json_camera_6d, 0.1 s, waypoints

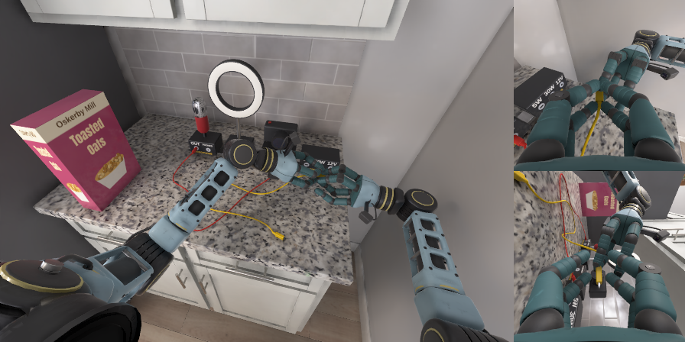R 178 29 586, -92 -26 28, 0 -73 -68, 23, tips 19 -20 132, 19 19 131, -19 17 130, -19 -20 131. L 159 4 588, 91 20 37, 15 67 -73, 0, tips 19 6 130, 19 -5 130, -19 -9 131, -19 9 131. Base. Camera 554, 0 -73 -68
{"right": {"position": [0.178, 0.029, 0.586], "rotation": [-0.387, 0.628, -0.675, 0.001, -0.732, -0.682], "gripper": 0.023, "thumb": [0.019, -0.020, 0.132], "index": [0.019, 0.019, 0.131], "middle": [-0.019, 0.017, 0.130], "ring": [-0.019, -0.020, 0.131]}, "left": {"position": [0.159, 0.004, 0.588], "rotation": [0.399, -0.712, -0.578, 0.146, 0.672, -0.726], "gripper": 0.000, "thumb": [0.019, 0.006, 0.130], "index": [0.019, -0.005, 0.130], "middle": [-0.019, -0.009, 0.131], "ring": [-0.019, 0.009, 0.131]}, "base": [0.000, 0.000, 0.000]}

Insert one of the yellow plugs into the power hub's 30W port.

{"right": {"position": [0.180, 0.030, 0.584], "rotation": [-0.387, 0.629, -0.674, 0.000, -0.731, -0.683], "gripper": 0.025, "thumb": [0.019, -0.021, 0.132], "index": [0.019, 0.020, 0.131], "middle": [-0.019, 0.024, 0.132], "ring": [-0.019, -0.021, 0.131]}, "left": {"position": [0.160, 0.004, 0.589], "rotation": [0.400, -0.712, -0.578, 0.147, 0.672, -0.726], "gripper": 0.000, "thumb": [0.018, -0.001, 0.127], "index": [0.019, 0.005, 0.125], "middle": [-0.019, 0.005, 0.125], "ring": [-0.019, -0.005, 0.125]}, "base": [0.000, 0.000, 0.000]}
